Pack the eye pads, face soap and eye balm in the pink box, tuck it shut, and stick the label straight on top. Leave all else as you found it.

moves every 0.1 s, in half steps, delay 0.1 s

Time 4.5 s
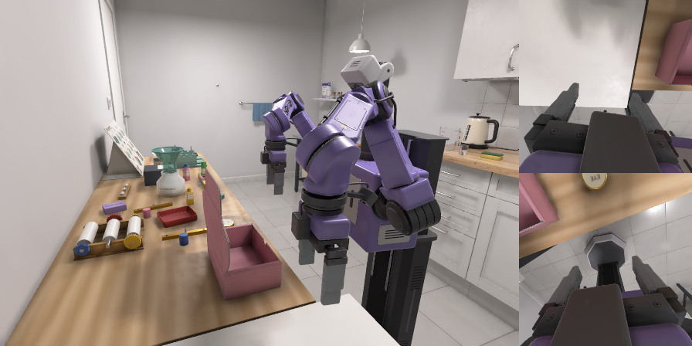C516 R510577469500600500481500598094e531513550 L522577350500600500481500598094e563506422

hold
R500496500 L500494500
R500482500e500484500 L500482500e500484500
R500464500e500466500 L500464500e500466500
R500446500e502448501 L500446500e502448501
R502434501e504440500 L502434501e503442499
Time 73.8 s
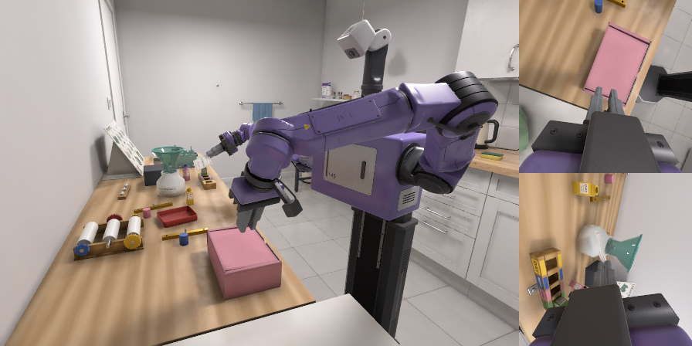C516 R440569551417545468472416454000e558584589 L490571387477590537585500553014e584504375

R470500352498496502500e407474519
R460500354e383464517
R451502357499498504500
R451502357499498504500
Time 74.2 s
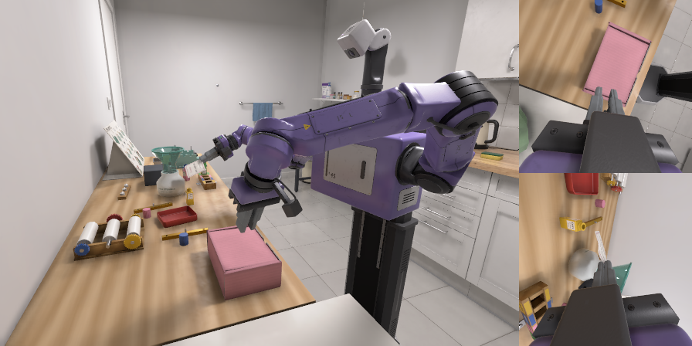C516 R436569528417544467473415454000e545581592 L490571387477590537585500553014e584504375

R455502357
R464502355
R478502354498498502500
R495502351
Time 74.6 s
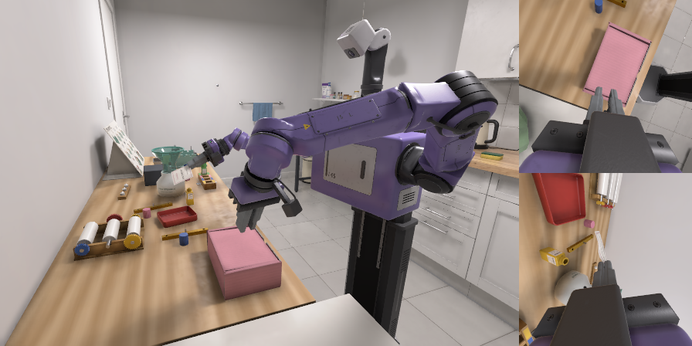C516 R429570505416543466475415454000e523570592 L490571387477590537585500553014e584504375

R519502353497498504500
R541502357
R563502367499498504500
R582502377
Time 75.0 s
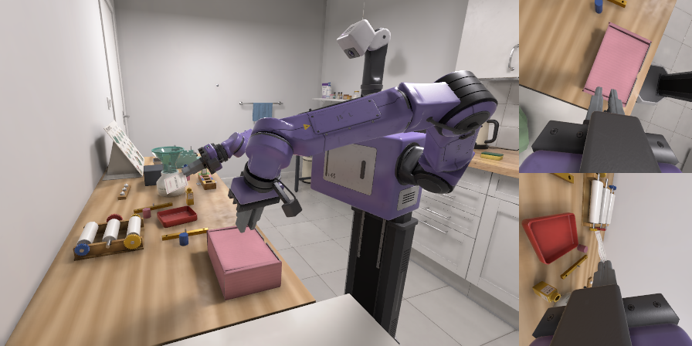C516 R432570482416541465477414455000e503549584 L490571387477590537585500553014e584504375

R598504388500498502500
R609504396
R616504403498498502500e448414376
R619504406e456422366
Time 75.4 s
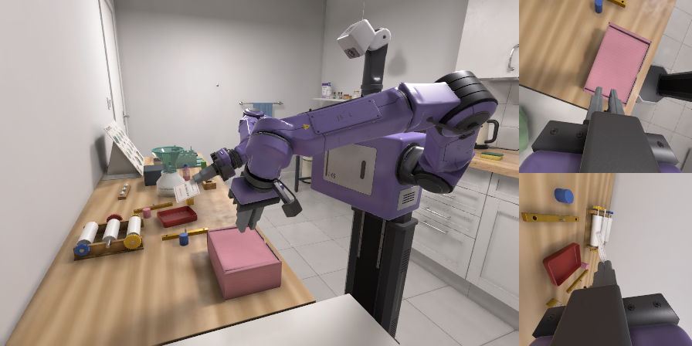C516 R447570465415540465478414455000e490530568 L490571387477590537585500553014e584504375

R619502408e466430353
R619504406500498502500e477432339
R614504401e489440327
R609508394e503448321
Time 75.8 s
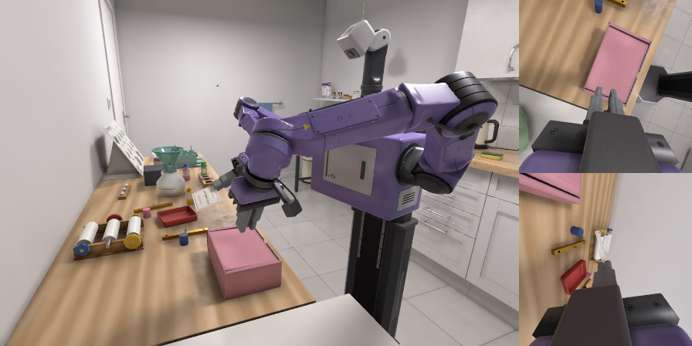C516 R465571450415539464479413455000e484518546 L490571387477590537585500553014e584504375

R598510386e517464320
R589514380500498500500e530478327
R577516372e536496338
R565518370e539510353
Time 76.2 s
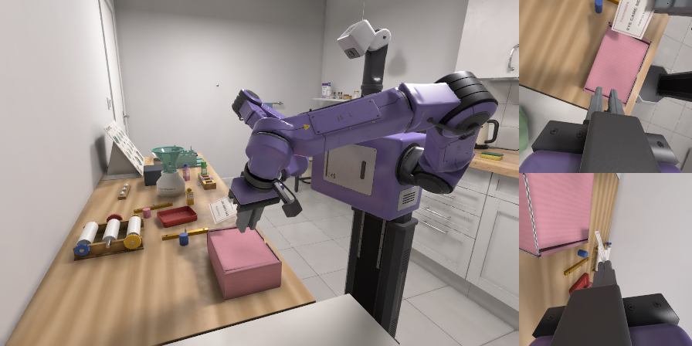C516 R480572433415538464480413455000e486511518 L490571387477590537585500553014e584504375

R550518381e537520377
R537516401e532524406
R522512435
hold
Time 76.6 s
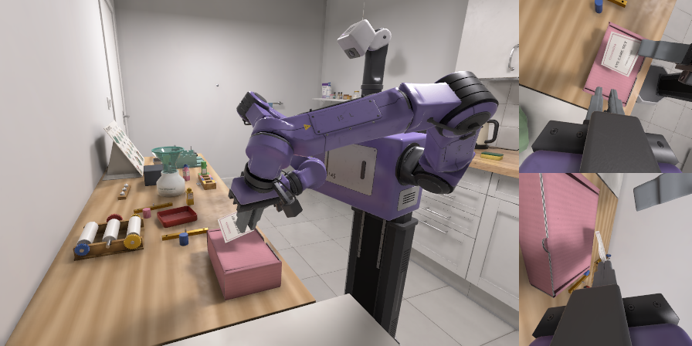C516 R488575414415538464480413455000e492513496 L490571387477590537585500553014e584504375

hold
hold
R498498500
hold
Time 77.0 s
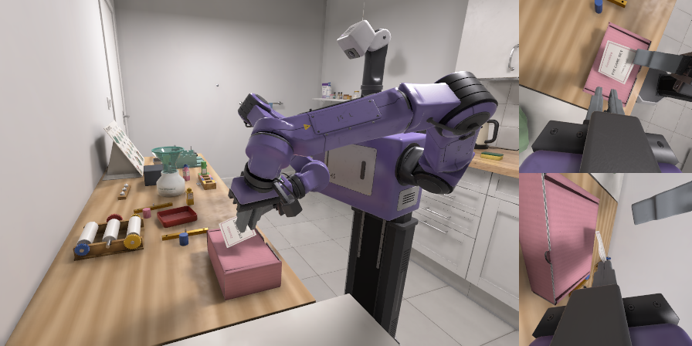C516 R489576412415538463480413455000e493515493 L490571387477590537585500553014e584504375

hold
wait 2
R508522503 L496522522
R515544505500502500500 L494544544
R518560512 L490568565
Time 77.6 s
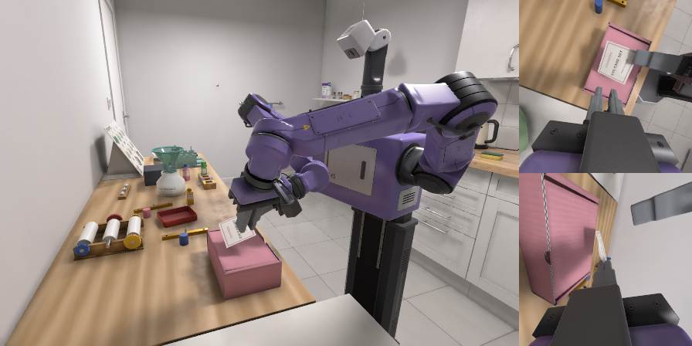C516 R489577412415538463480413455000e493515493 L490572388477590537585500553014e584504375

R513560517e502522476 L489574571
R507554520 L490574565
R503546517 L490570555
R500532512 L493560539500498502500
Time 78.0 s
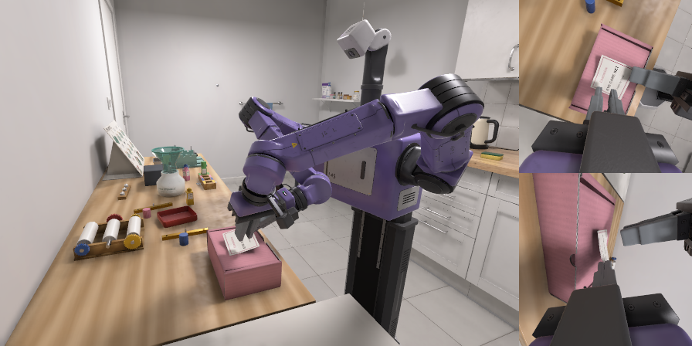C516 R491586414415538464480413455000e494517488 L488583399477590537585499553014e580505377

L493552525
L497540514
L499528506500500500500
L500518502
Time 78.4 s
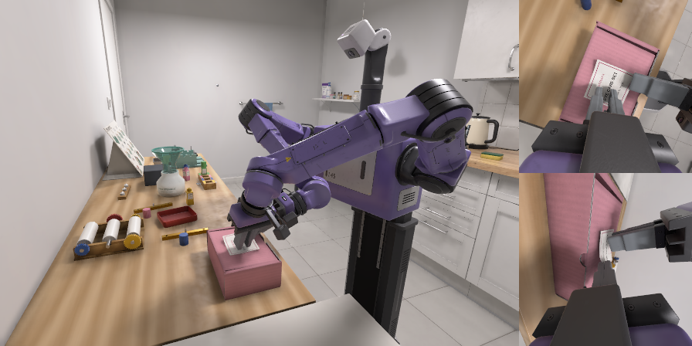C516 R491589415415538464480413455000e494519487 L487591403476590537584500554014e577507378

hold
hold
R500500500
hold
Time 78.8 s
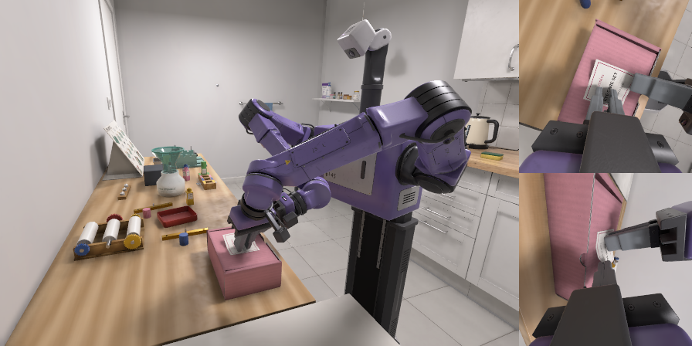C516 R491589415415538464480413455000e494519487 L487592403476590537584500554014e576508378

hold
R500500500500500500512
hold
hold
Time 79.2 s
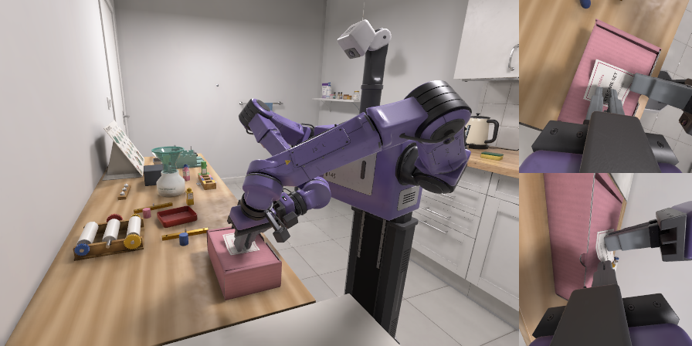C516 R491589415415538464480413455012e494519487 L487592403476590537584500554014e576508378

hold
R511496506
R530492516
R535482529e509478504
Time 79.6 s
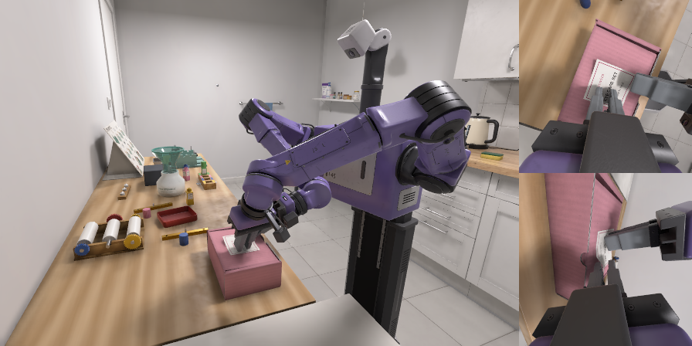C516 R492589416415538464480413455012e494519487 L487592403476590537584500554014e576508378

R525474543e500472522 L500504500
R506472544
R496480532
hold
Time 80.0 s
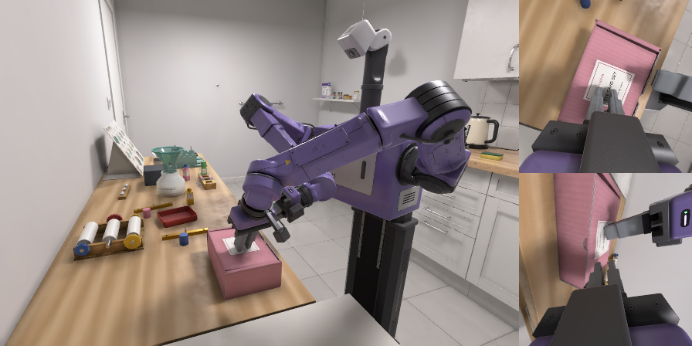C516 R496585422415538464480413455012e495515489 L487592403476590537584500554014e576508378

hold
hold
hold
hold
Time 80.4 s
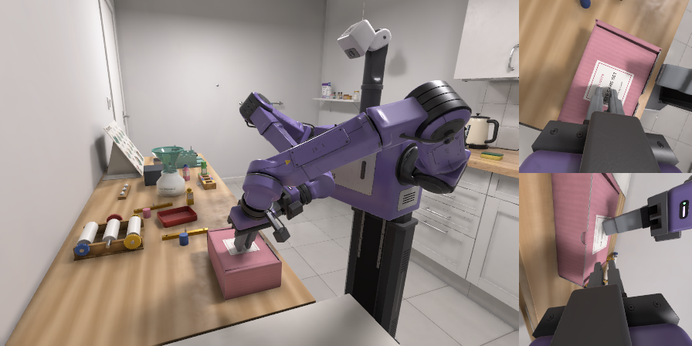C516 R496584423415538464480413455012e494514491 L487592403476590537584500554014e576508378

hold
R498500500
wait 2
R494486513491506492500 L497496506
R489472524484514485500 L495490513
R485460538478522478500 L489490528
R481456545474524475505e482476566 L484494540
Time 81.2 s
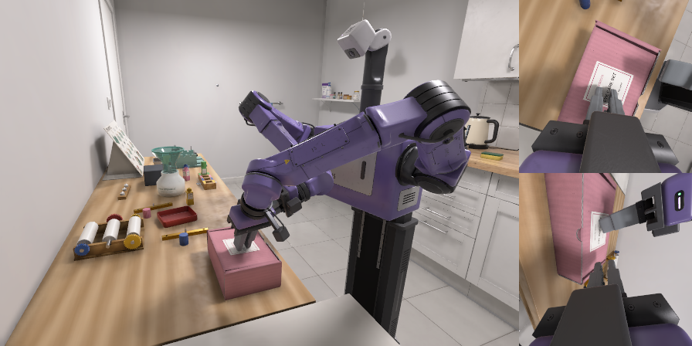C516 R494582425415540465475412460012e494513493 L487592404477590537584500554014e576508378

R476460551473526473500e476482575 L487504536
R468468551473526473508e471492582 L492514523
R460478552473528473500e470498584 L496514509
R456484551473526473506
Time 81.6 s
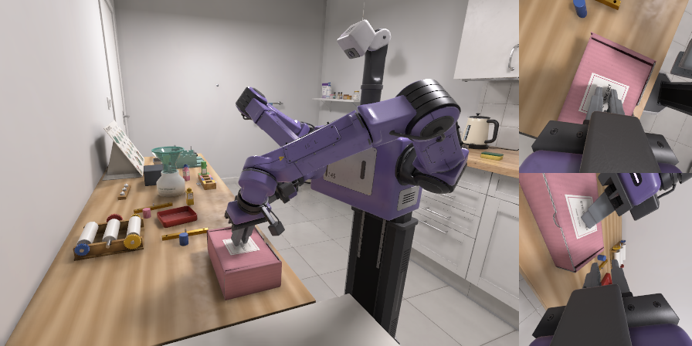C516 R491576433417548470457412478023e490509505 L485592409477590537584500554014e574507381

R452486552473526473500 L499498504
R450488552473526473506 L496490509
R450488552473528473500e478520596 L491490527
R452488552473528473506e482526596 L485492538
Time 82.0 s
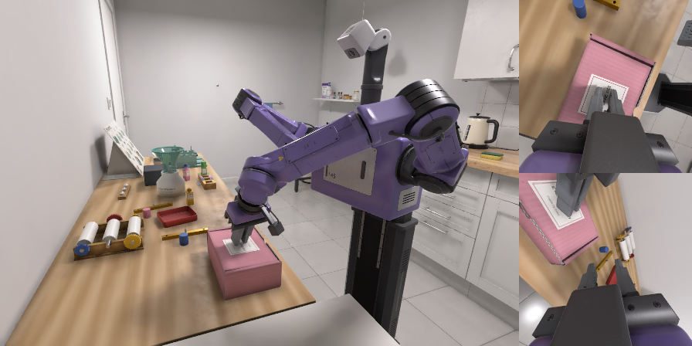C516 R483574440421556474443418498035e486510519 L484592410477590537584500554014e573507381

R454486552473526473500e486530597 L487504536
R454488552473526473505e492532598 L492514523
R454488552473526473500e496534597 L496516509
R454488550475526473504 L500510500
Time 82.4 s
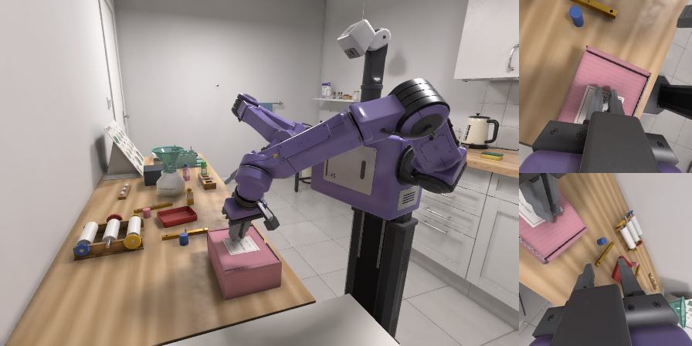C516 R476572449427564476432429519046e483515534 L483592415477590537584500554014e571507384

R459488543476524475500 L504498491
R465490536481520480500 L510490477
R478494522486512487500 L519488453
R488496512 L526490434
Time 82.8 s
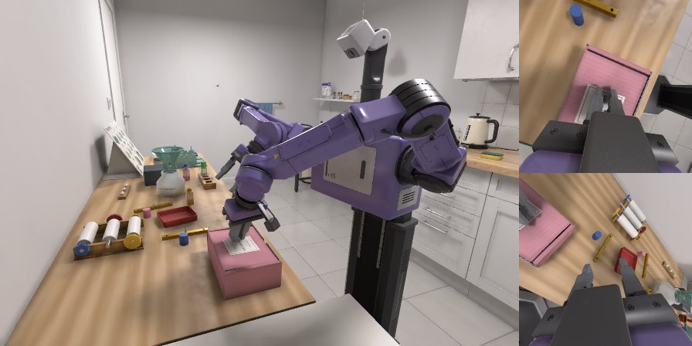C516 R469570456433570476427442536050e484520548 L483592414477590537584500554014e571507383

L526504436
L519516451
L509518473
hold
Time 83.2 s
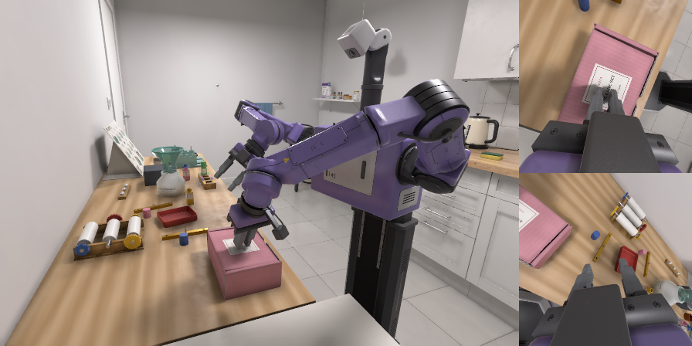C516 R469570456434571476426444538050e484521551 L487592404477590537584500554014e576507379

hold
L501508496
hold
hold
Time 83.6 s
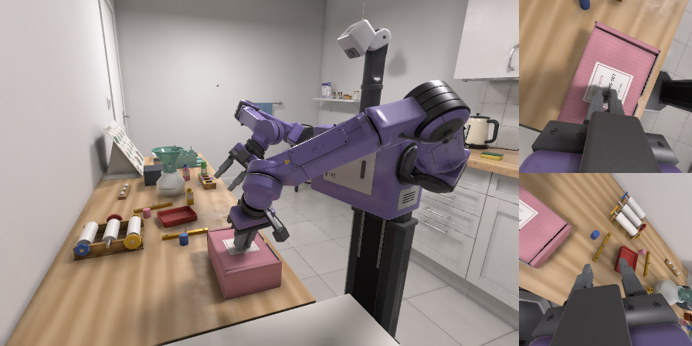C516 R469570457433571476427444538050e484521551 L487592404476590537584500554014e576508378

hold
hold
hold
R501500496
hold
hold
R499500496
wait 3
L503480492498500498504
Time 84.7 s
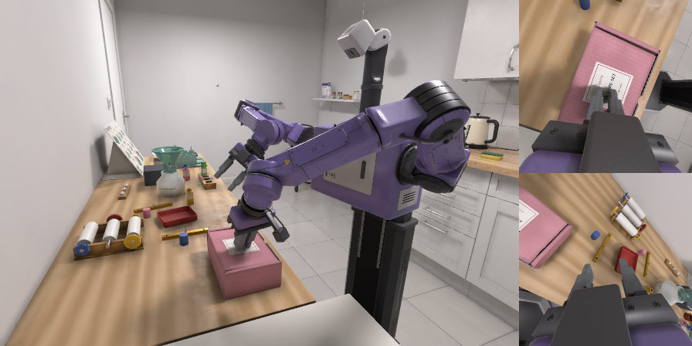C516 R469569457433571476427444538050e484521550 L487592404476590537584500554014e576508378

L509452483498500498516
L523424462
L539412442500500500513
L553410424
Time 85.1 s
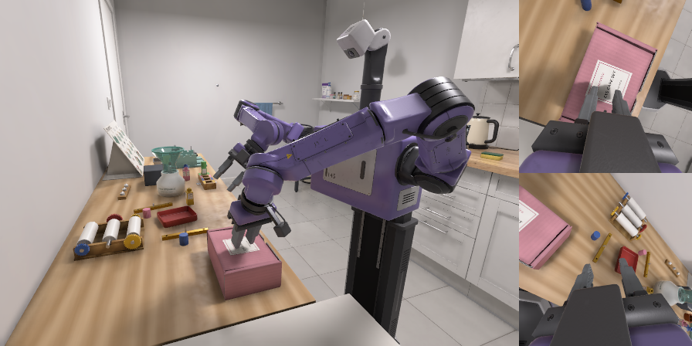C516 R468570456434571476426444538050e484521550 L488587402477590537584500554030e579506378

L556412415500500500507
L551424420
L543438435
L528460460
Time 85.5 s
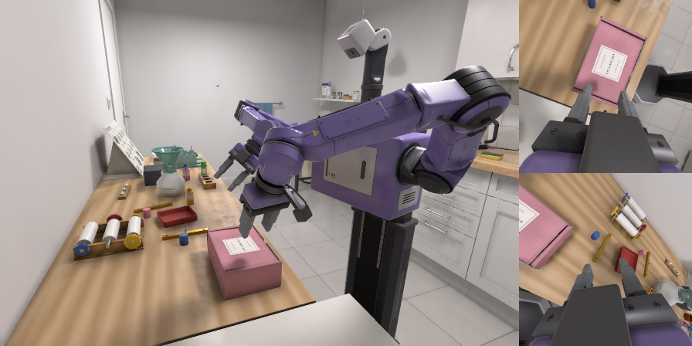C516 R469570456433571476426444538050e484521550 L496573389476590537584500554050e590502374

hold
L505492493
hold
hold
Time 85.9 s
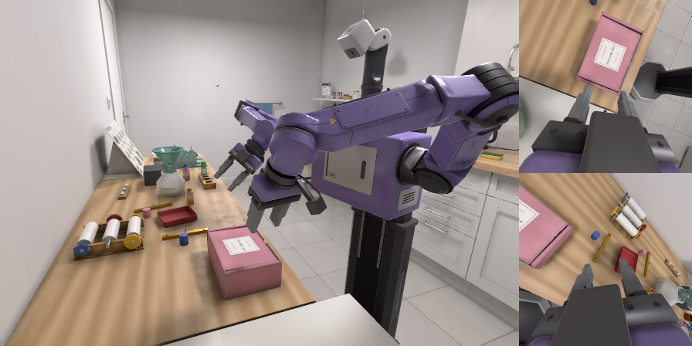C516 R469570456433571476426444538050e484521550 L500568384477590537584500554050e594501373

hold
hold
hold
hold
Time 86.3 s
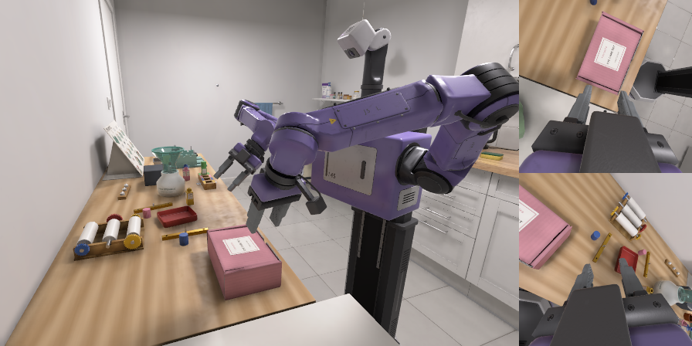C516 R469570456433571476426444538050e484521550 L500568384477590537584500554050e594501373

hold
hold
hold
hold
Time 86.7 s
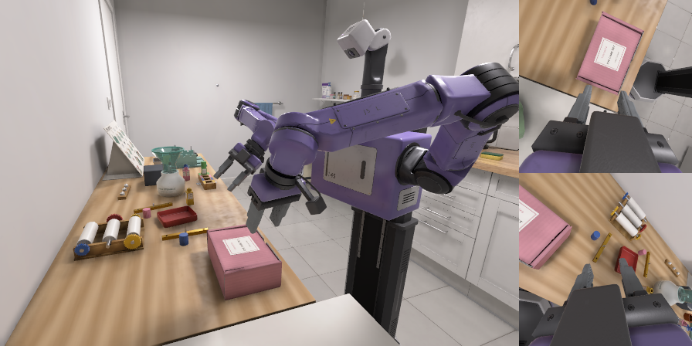C516 R469570456433571476426444538050e484521550 L499568384477590537584500554050e594501373

done
